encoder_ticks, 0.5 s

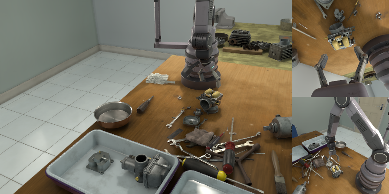R joints -2 39 126 23 32 16, 294 53 147, -28 19 -94, -57 -82 0, 70. Camera 1263 57 628, -83 -24 -50, -25 97 -5
2022,2497,3485,2305,2416,2232,70

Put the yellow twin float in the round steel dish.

2011,2495,3489,2296,2416,2233,70
